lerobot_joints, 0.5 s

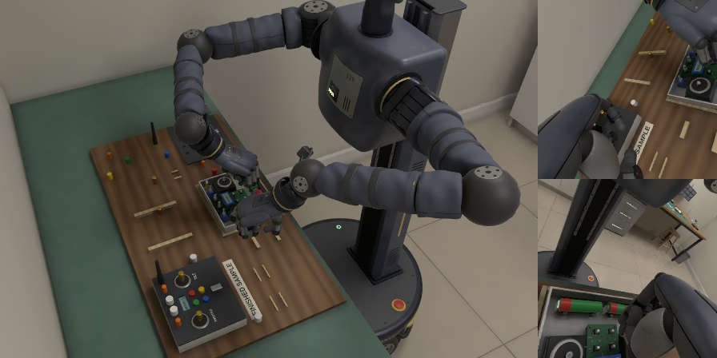R joints 83 20 -92 90 125 -81 -86, 391 10 79, -7 3 -100, -88 46 8, 0, tips 23 45 82, 17 49 125, 6 44 74, -10 40 68, -22 38 62. L joints 131 66 -137 128 79 -40 29, 455 215 138, 0 0 -100, -81 59 0, 15, tips 17 -25 106, 17 -68 108, 6 -44 74, -10 -40 66, -21 -39 60. Torso joints 632. Base. Camera 764 894 1018, -32 -64 -69, -90 44 1
{"right_j1.pos": 82.9, "right_j2.pos": 19.6, "right_j3.pos": -92.1, "right_j4.pos": 90.2, "right_j5.pos": 124.8, "right_j6.pos": -81.3, "right_j7.pos": -86.4, "right_grip.pos": 0, "right_thumb_x.pos": 23.1, "right_thumb_y.pos": 45.3, "right_thumb_z.pos": 82.3, "right_index_x.pos": 17.0, "right_index_y.pos": 48.7, "right_index_z.pos": 124.8, "right_middle_x.pos": 5.9, "right_middle_y.pos": 43.6, "right_middle_z.pos": 74.3, "right_ring_x.pos": -10.0, "right_ring_y.pos": 40.0, "right_ring_z.pos": 67.8, "right_little_x.pos": -22.4, "right_little_y.pos": 38.2, "right_little_z.pos": 62.3, "left_j1.pos": 131.1, "left_j2.pos": 65.8, "left_j3.pos": -137.1, "left_j4.pos": 128.5, "left_j5.pos": 79.1, "left_j6.pos": -39.7, "left_j7.pos": 29.3, "left_grip.pos": 16, "left_thumb_x.pos": 16.9, "left_thumb_y.pos": -25.4, "left_thumb_z.pos": 106.3, "left_index_x.pos": 17.1, "left_index_y.pos": -68.0, "left_index_z.pos": 107.7, "left_middle_x.pos": 6.3, "left_middle_y.pos": -43.6, "left_middle_z.pos": 73.9, "left_ring_x.pos": -9.7, "left_ring_y.pos": -39.9, "left_ring_z.pos": 65.8, "left_little_x.pos": -21.2, "left_little_y.pos": -38.8, "left_little_z.pos": 59.7, "t1.pos": 631.8, "forward.pos": 0.0, "left.pos": 0.0, "turn_left.pos": 0.0}

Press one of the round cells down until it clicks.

{"right_j1.pos": 80.9, "right_j2.pos": 38.4, "right_j3.pos": -92.7, "right_j4.pos": 108.8, "right_j5.pos": 121.3, "right_j6.pos": -55.7, "right_j7.pos": -62.1, "right_grip.pos": 0, "right_thumb_x.pos": 20.7, "right_thumb_y.pos": 44.6, "right_thumb_z.pos": 80.4, "right_index_x.pos": 16.7, "right_index_y.pos": 47.8, "right_index_z.pos": 124.4, "right_middle_x.pos": 5.7, "right_middle_y.pos": 43.6, "right_middle_z.pos": 73.9, "right_ring_x.pos": -9.8, "right_ring_y.pos": 40.0, "right_ring_z.pos": 65.9, "right_little_x.pos": -22.6, "right_little_y.pos": 38.3, "right_little_z.pos": 59.2, "left_j1.pos": 131.1, "left_j2.pos": 65.9, "left_j3.pos": -137.2, "left_j4.pos": 128.6, "left_j5.pos": 79.0, "left_j6.pos": -39.6, "left_j7.pos": 29.3, "left_grip.pos": 16, "left_thumb_x.pos": 17.0, "left_thumb_y.pos": -25.4, "left_thumb_z.pos": 106.3, "left_index_x.pos": 17.3, "left_index_y.pos": -67.1, "left_index_z.pos": 107.6, "left_middle_x.pos": 6.3, "left_middle_y.pos": -43.8, "left_middle_z.pos": 73.7, "left_ring_x.pos": -9.8, "left_ring_y.pos": -39.9, "left_ring_z.pos": 65.7, "left_little_x.pos": -20.9, "left_little_y.pos": -38.7, "left_little_z.pos": 59.8, "t1.pos": 632.1, "forward.pos": 0.0, "left.pos": 0.0, "turn_left.pos": 0.0}
